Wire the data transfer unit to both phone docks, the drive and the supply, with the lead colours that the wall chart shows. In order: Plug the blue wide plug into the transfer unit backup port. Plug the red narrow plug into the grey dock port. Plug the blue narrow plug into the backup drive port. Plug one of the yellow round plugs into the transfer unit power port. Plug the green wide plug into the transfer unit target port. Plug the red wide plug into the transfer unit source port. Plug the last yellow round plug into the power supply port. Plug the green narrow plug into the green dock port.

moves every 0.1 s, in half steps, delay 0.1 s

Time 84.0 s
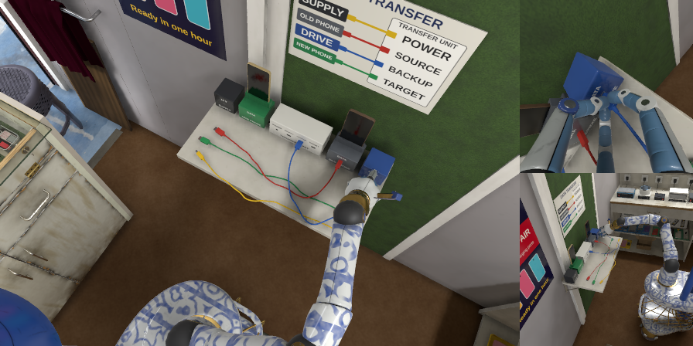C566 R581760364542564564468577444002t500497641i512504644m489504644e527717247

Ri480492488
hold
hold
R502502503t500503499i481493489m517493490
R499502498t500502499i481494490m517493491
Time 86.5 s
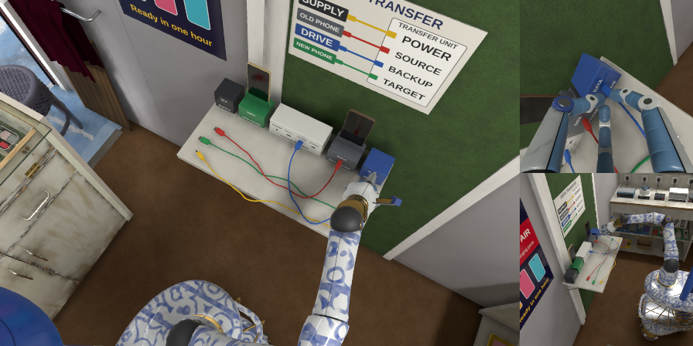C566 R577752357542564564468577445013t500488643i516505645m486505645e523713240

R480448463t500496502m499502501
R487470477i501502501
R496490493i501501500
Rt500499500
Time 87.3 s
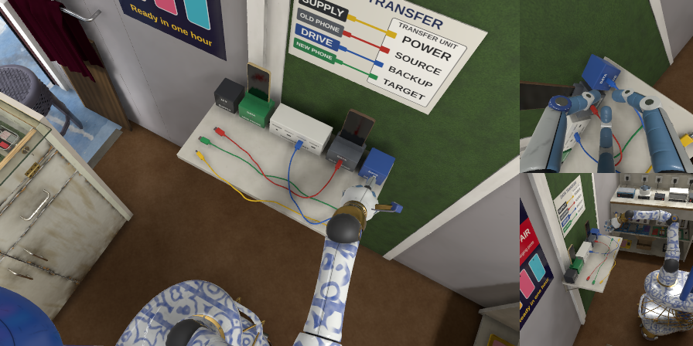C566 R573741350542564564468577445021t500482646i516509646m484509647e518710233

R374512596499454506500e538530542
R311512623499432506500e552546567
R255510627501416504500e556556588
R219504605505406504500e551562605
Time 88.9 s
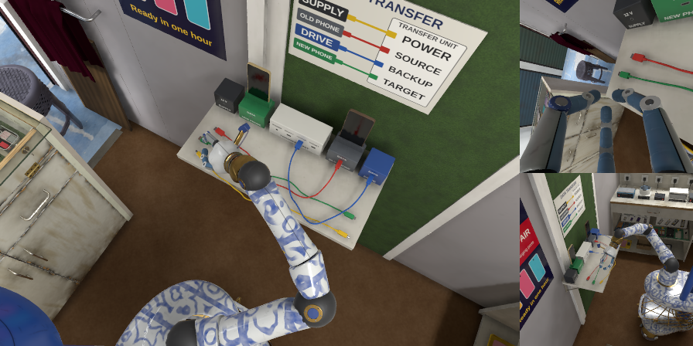C566 R466743381448559562538581455021t500481646i516509646m484509647e534734274

R502566499
R500554500
R500540500
R500522500
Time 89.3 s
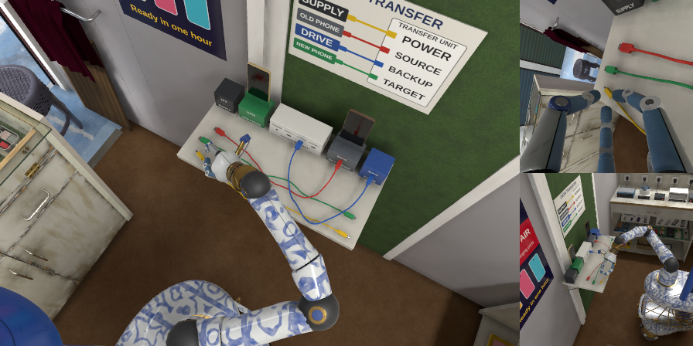C566 R466757381447558562538581455021t500481646i516509646m484509647e537740273

hold
hold
hold
R470506513t500499500i500501500m499501500
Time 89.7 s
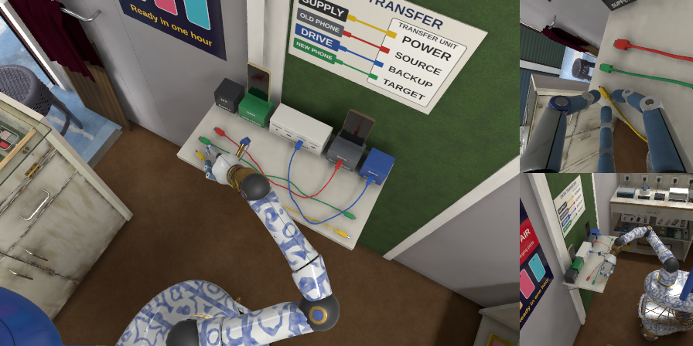C566 R466760381448559562538581455021t500481646i516509646m484509647e537741272

R442514524499498498500
R449520524
R477522515500498500500
R493524507
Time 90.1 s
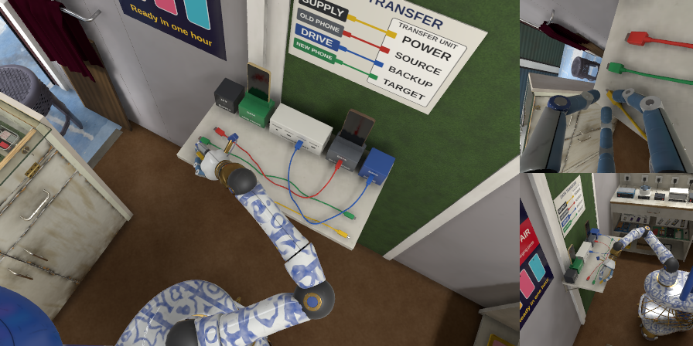C566 R457763385447559561539580455023t500481646i516510646m483510647e535738279

R497524502
hold
R502506499
Ri500503501
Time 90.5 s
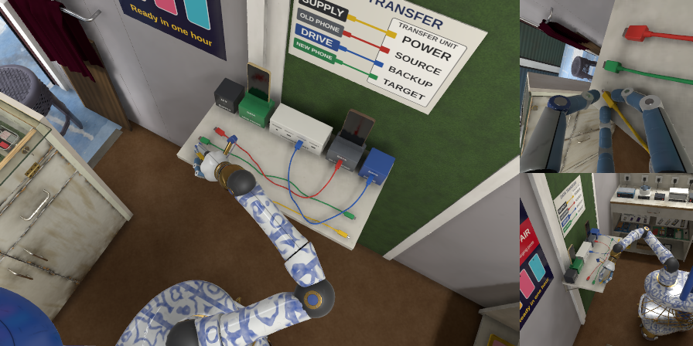C566 R456766385447559561539581456021t500481646i516507646m484507646e535740280

Rm499504501
R500504500t500503500i498502501m502502501
R500506500t500505500i496500501m504501501
R501508502t500505500m504500501
R499508503t500505500i495500501m504500501
R499508503t500502499i497502499m503502499
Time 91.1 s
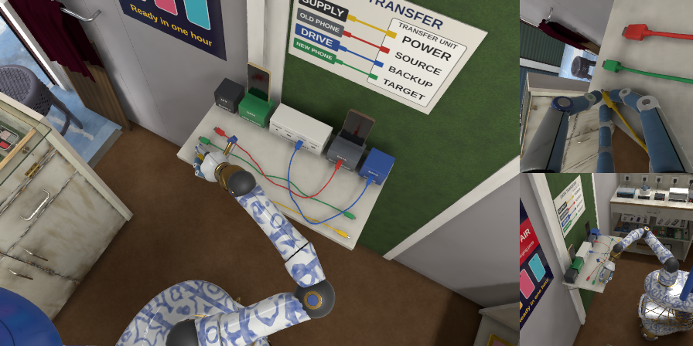C566 R456767385447559561539581456015t500484647i514505646m486505646e535740280

Rt500505498i493500497m507500497
Rt500508495i487497493m512497493
R500504500t500510495i485496492m515496492
R500504500t500504498i488498495m512498495
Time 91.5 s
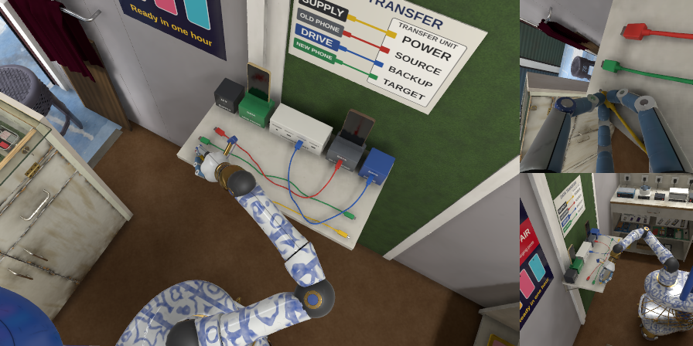C566 R456768385447559561539581456006t500491644i512502645m488502645e535740280

Rt500504498i485497493m515497493
R500504500
R500506500i485497492
Ri485498492
hold
Rt500505497m514499493
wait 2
R500492500
R501478502
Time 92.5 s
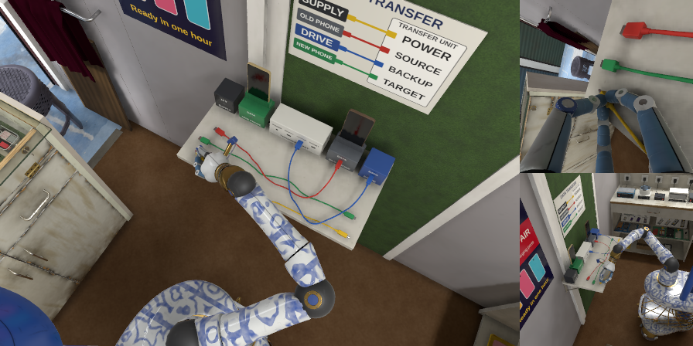C566 R456768385447559561539581456004t500493643i511500644m489500644e535740280

R507468507502504499500t500504498m515498493
R516468516503508498500m515497492
R527462526504516495500t500503499
R535456532504526492500
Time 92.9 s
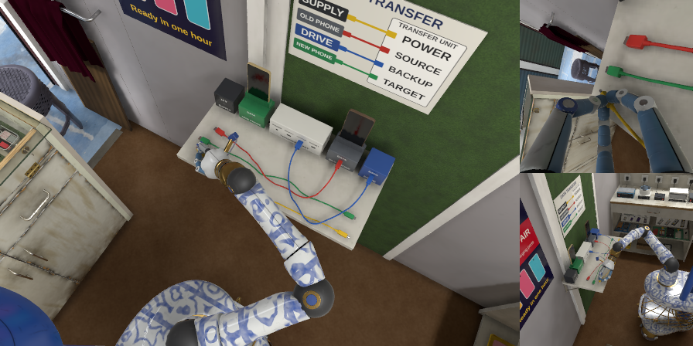C566 R457763386448559562539581455004t500494642i511502644m489502644e534737280

R543460529506534491500e471428481
R548470526505538489500i484497492e466424477
R552480521505542489500e459422474
R553488515503544493500m516497492e453424476
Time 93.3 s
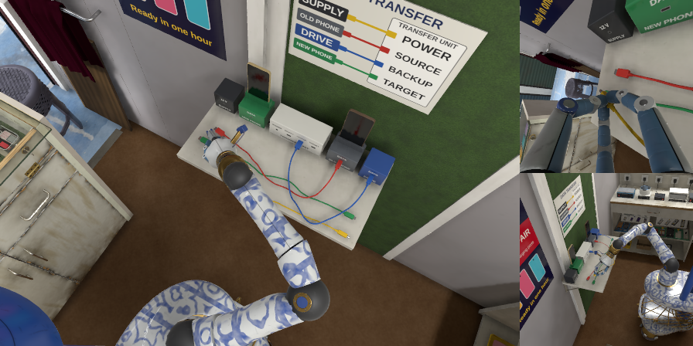C566 R466756393465559572534580451003t500494643i511502644m489502644e528724277

R557496513501546497500e449430481
R560502511500548500500i484497492e448436491
R560506508501552504500e451448499
R561508505500554507500t500502499e456458505
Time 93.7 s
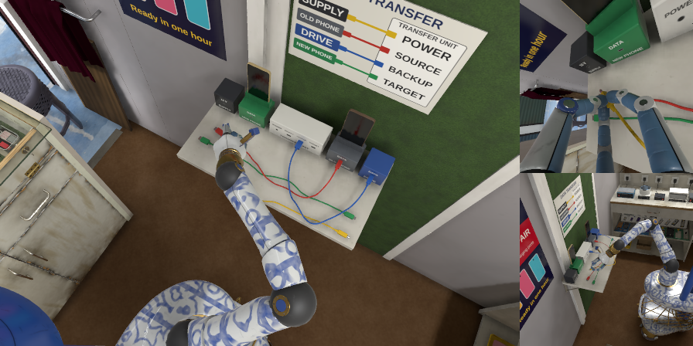C566 R480754397495559580517580442003t500494643i511502645m489502644e518709273

R564514503501556509500e463470513
R568516501504556509500
R572520496503552508500
R572524493502546506500
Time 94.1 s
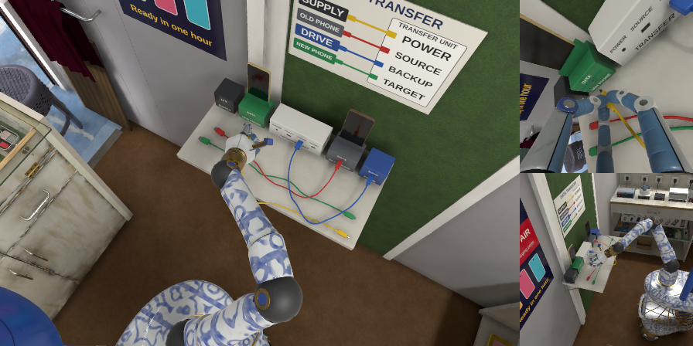C566 R495756398522559578488581442003t500494643i511502645m489502644e511703275

R560522493502532503500i483498491
R543516496501518502500
R522508497
hold
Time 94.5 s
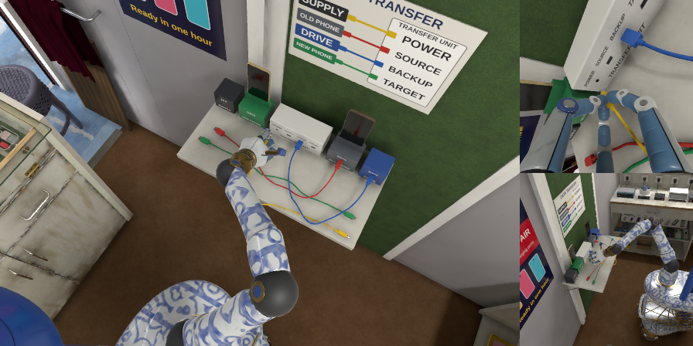C566 R507760397538559572473581448003t500494643i511502645m489502645e510702277

hold
hold
R504500509502500496500t500501499
R508498516506500494500m517498491
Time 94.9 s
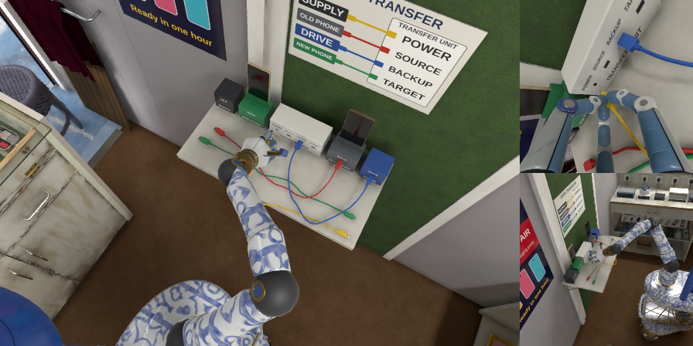C566 R508761397539559571472581448003t500494643i511502645m489502645e510703277

R506498513
hold
hold
hold
R503500505
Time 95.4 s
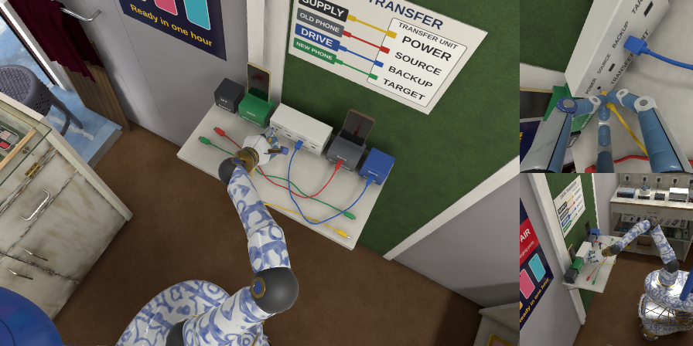C566 R509760399540556572474583450004t500494643i511502645m489502645e510703279

R506500508i483497491
R506500508
R504500507i484497491
R504500507
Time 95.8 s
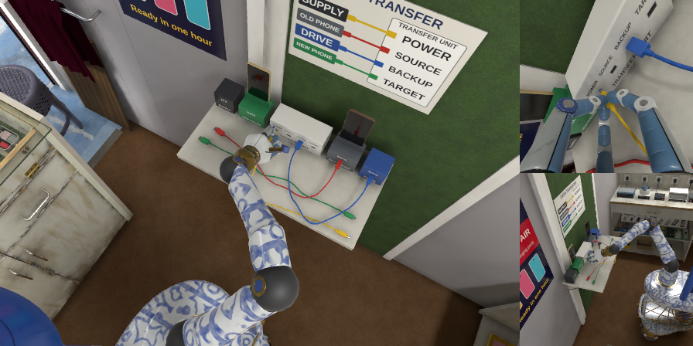C566 R510760400540556572474583450004t500494643i511502645m489502644e510704280

hold
hold
hold
R504502507t500503499i479495488m520495488
R507502510t500504498i478494487m521495487
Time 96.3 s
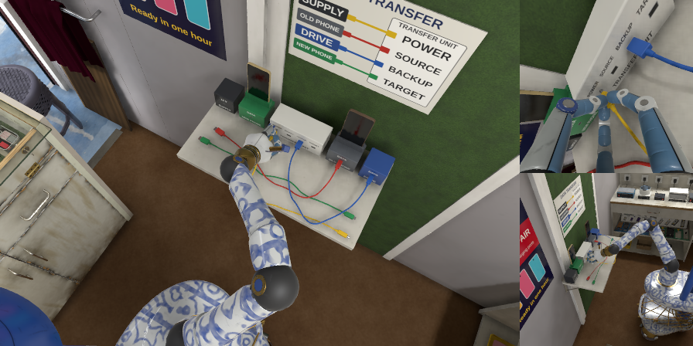C566 R510760401540556572474583450003t500494642i511503644m489503644e510704280

R509502513
R510502515
R510502515t500502499
R510504515
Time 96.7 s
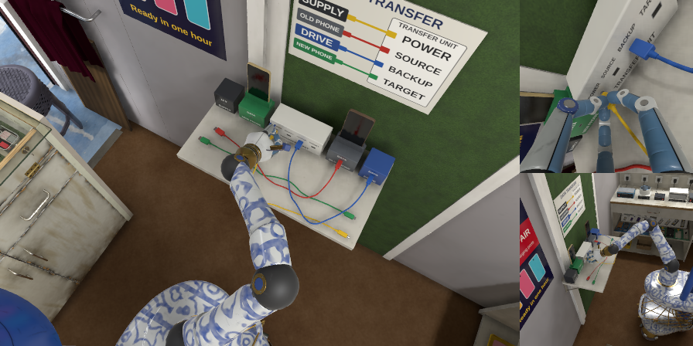C566 R511760402540556572474583450002t500496642i511503644m489503644e510705281

R509504513e508512509
Re508512509
R508504512t500501500
Rt500505497i481492489m518493490
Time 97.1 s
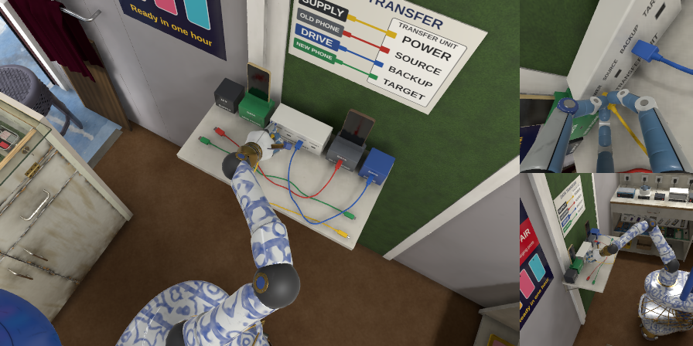C566 R512760403540556572474583450002t500496642i511503644m489503644e511706282

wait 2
R503504505t500504498i482493490m517493491
R500504500t500503498i483494490m517494491
R499502498t500503498i483495491m516495491
R498502497m516495492
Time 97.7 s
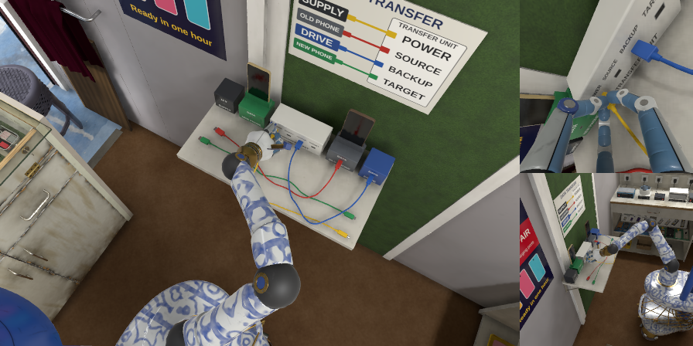C566 R512760402540556572474583450002t500496642i511502644m489502644e511706282

Ri484496492m516496492
Rt500504498
R499500498
hold
Rt500503498i488497494m512497494
R500500500t500501499i496499498m504499498
R501500502t500499500i500501500m499500500
Rt500499500i501501500m499501500
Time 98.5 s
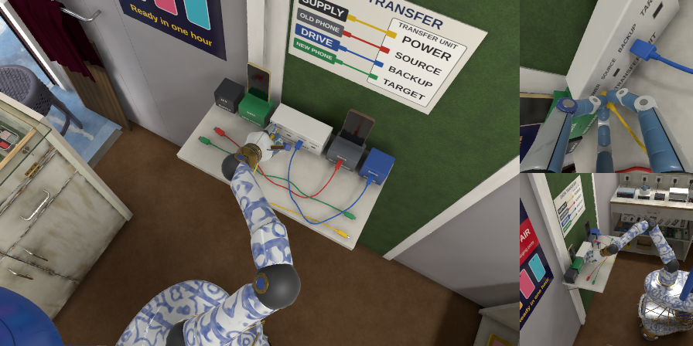C566 R511760402540556572474583450005t500494642i513502645m488502644e511705281

Rt500498500i501501500m499501500
R500500500
R498500497
R496498493
R495492489
R491486482500496500500
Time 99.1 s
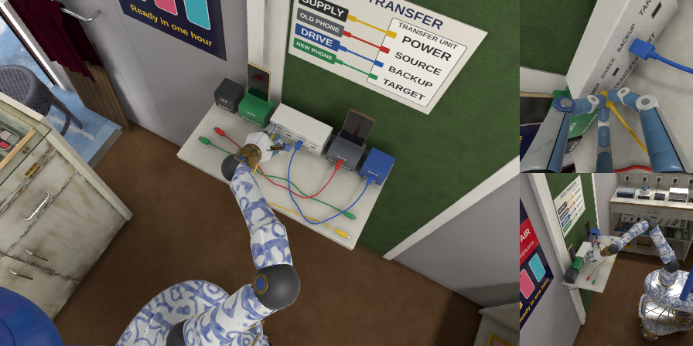C566 R511760401540556572474583450008t500492642i514503645m487503645e511705281

R484478477499490503500
R471470471500478507500t500498501i500501500m500501500
R460466469498466508500t500492503i503504501m497505501e521500438
R453470473497456509500t500489503i505506501m495507501e538520446
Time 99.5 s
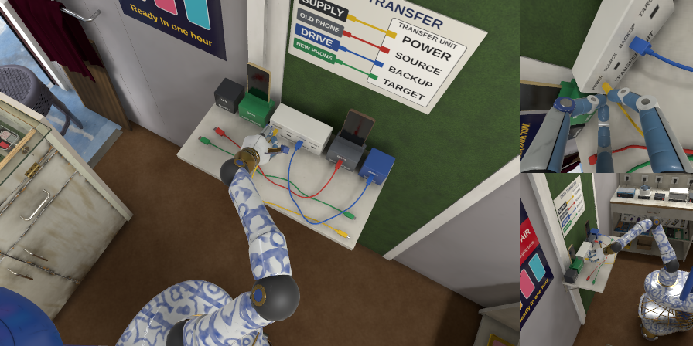C566 R507756397533557575476582448008t500491642i514503645m487503645e510702274

R453476483498452511500t500490503i504506501m495506502e554540462
R454482492497450509500e564560481
R455488497496446508500t500497501
R455494501493442504500i501501500
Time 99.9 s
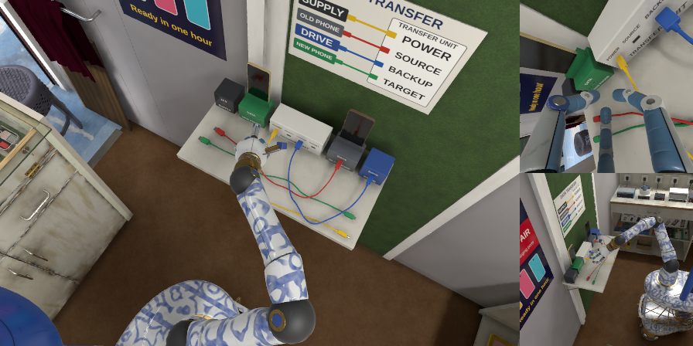C566 R498751393508559580487580442024t500481646i518509646m482509646e520709265

R456500505494440499500m500501500
R453504509495438496500
R453508512497434495500
R451514513499432491500
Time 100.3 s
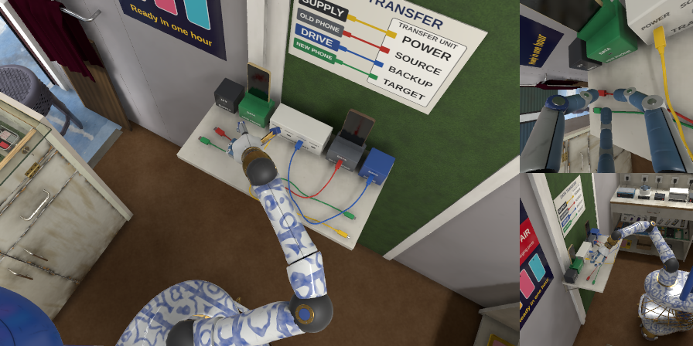C566 R486750393472563572516577438027t500479646i519510646m482510647e531727273

R452518515501434490500
R453526517502438492500
R457534519501442494500
R467534515501458497500
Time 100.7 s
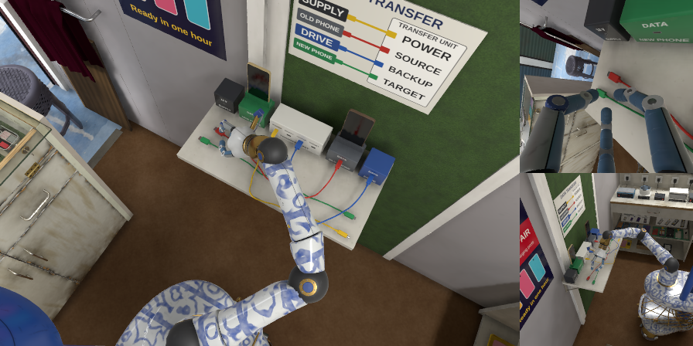C566 R475754395445566551547575454027t500479646i519510646m482511647e531741290

R479528512499476498500
R491516504499490498500
R497506502
hold
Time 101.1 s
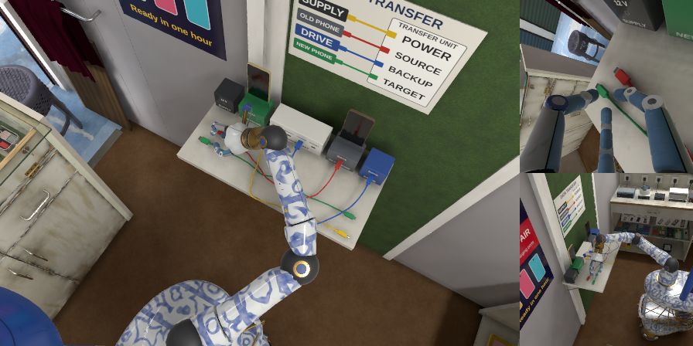C566 R470760398437567538557574465027t500479646i519510646m482511647e527747299

hold
R466506503t500499500i500501500m499500500
R438514508501502502500
R446520509
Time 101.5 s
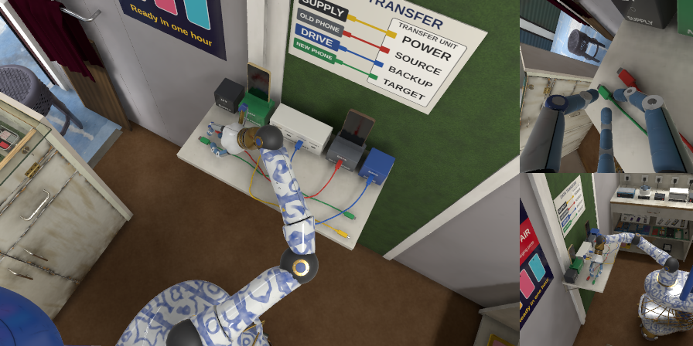C566 R467760398437567538557574465027t500478646i519510646m481511647e527747300

R476524507
R491524504
R497520502
hold
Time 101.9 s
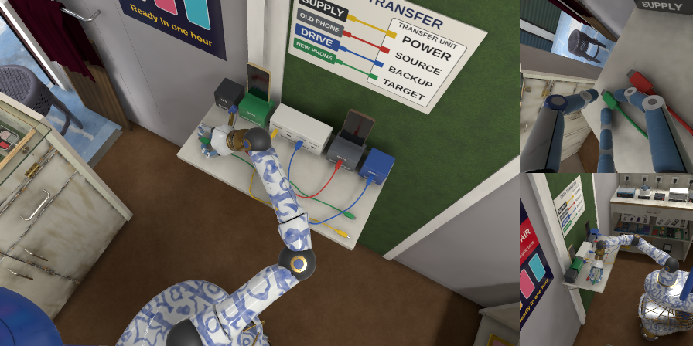C566 R460765399437567539557574465028t500478646i519511646m481511647e526748302

R500506500i501501501
Ri501502501m500503500
Ri501503501m500503501
Rt500502500i499502501m502502501
R500506500t500505500i497500501m504500501
R500508500
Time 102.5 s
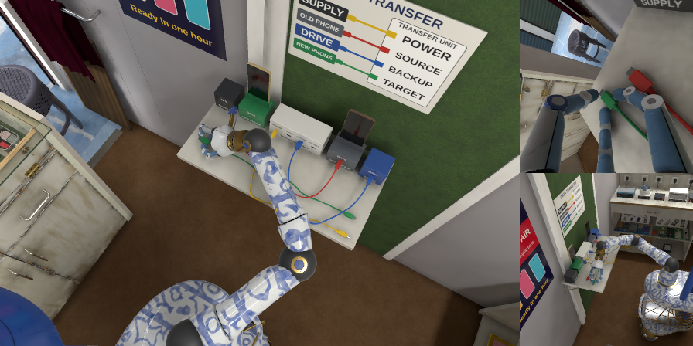C566 R460766399437567539557575465025t500479646i518509646m481508646e526749302

R498510501t500505500i496500500m505500500
Rt500501500i498502500m502502500
Rt500503498i494500498m506500498
Rt500507496i489498495m510498495
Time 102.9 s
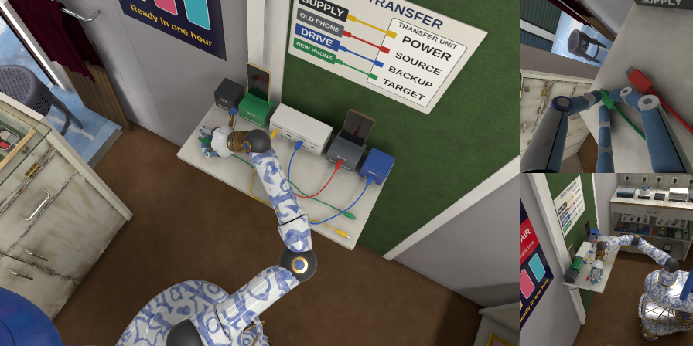C566 R460767399437567539557575465017t500484646i516505646m485505646e527749302

R500506500t500510495i485495493m515495493
Rt500505498i489498495m511498495
R500504500t500502499i488498495m512498495
R500504500t500501499i487498494m513498494
